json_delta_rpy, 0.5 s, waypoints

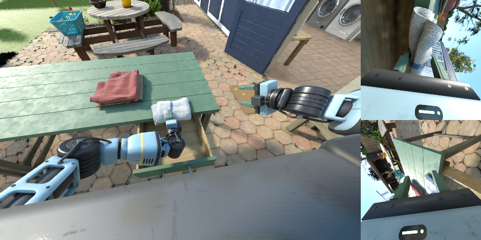R 492 -340 983, 79 21 -58, -56 -15 -81, 56. L 565 -25 812, 97 0 -24, 24 1 97, 55. Base. Head -10 55. Camera 167 -13 1339, 57 -10 -82, -17 -98 0

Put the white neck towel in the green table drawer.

{"left": {"position": {"x": 0.0, "y": 0.0, "z": 0.1}, "grip": 0.00}, "head": {"pan": 0.1, "tilt": 0.0}}
